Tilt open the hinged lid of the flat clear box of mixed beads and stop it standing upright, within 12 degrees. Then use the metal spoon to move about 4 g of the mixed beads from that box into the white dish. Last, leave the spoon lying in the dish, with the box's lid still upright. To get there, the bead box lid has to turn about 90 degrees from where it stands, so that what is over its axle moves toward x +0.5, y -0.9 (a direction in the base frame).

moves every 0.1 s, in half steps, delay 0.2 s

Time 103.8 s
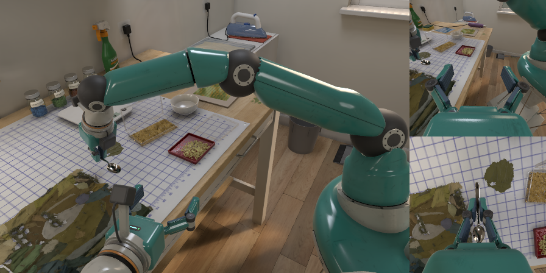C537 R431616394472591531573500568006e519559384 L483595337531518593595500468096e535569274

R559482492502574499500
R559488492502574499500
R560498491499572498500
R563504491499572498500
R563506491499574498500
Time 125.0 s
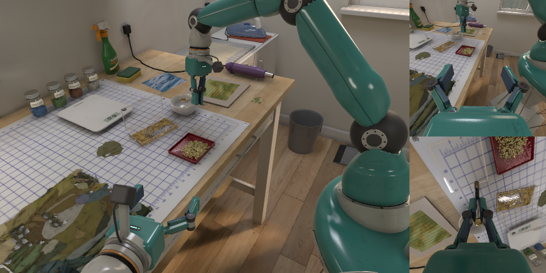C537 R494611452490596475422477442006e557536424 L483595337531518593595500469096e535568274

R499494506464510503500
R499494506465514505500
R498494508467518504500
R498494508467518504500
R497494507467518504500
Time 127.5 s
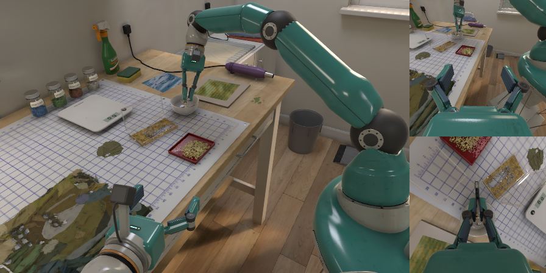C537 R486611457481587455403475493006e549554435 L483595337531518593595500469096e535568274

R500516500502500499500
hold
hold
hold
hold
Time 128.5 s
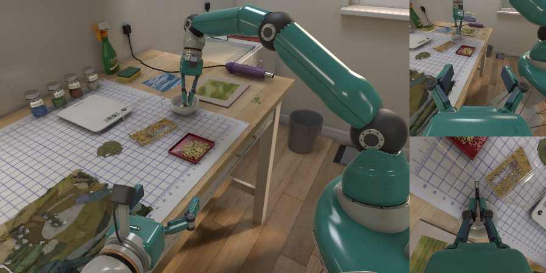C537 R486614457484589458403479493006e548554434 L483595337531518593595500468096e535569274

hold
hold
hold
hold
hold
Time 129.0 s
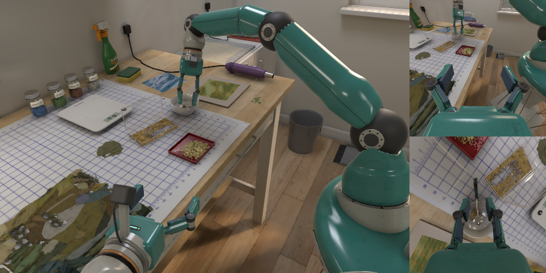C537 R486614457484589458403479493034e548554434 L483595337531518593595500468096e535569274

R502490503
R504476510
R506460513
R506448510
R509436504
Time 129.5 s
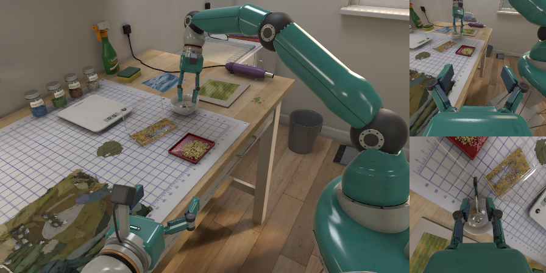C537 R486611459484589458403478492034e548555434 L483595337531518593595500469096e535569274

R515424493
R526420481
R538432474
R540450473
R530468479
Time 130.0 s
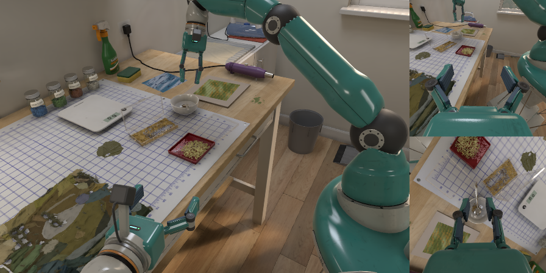C537 R490593457483589458403478493034e550550432 L483595337531518593595500468096e535569274

R516482488
R507492496
hold
hold
hold
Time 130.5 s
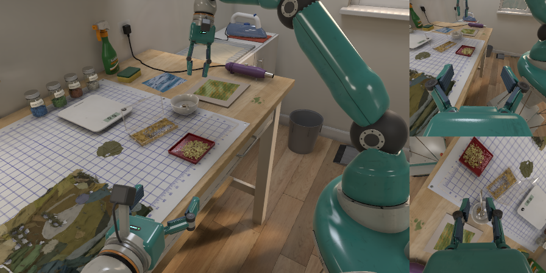C537 R496588453483589458403478493034e557539428 L483595337531518593595500468096e535569274

hold
hold
hold
hold
hold
hold
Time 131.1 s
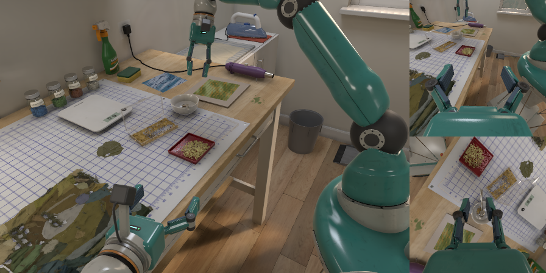C537 R496588453484589458403479493034e557540428 L483595337531518593595500469096e535569274

hold
hold
hold
hold
hold
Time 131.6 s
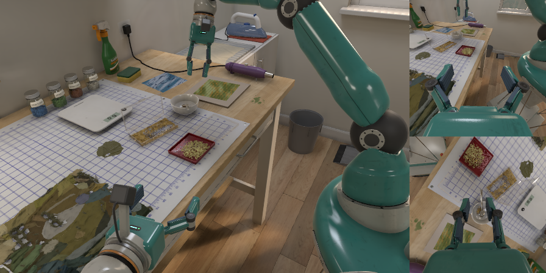C537 R496588453484589458403479493034e557540428 L483595337531518593595500469096e535569274

done
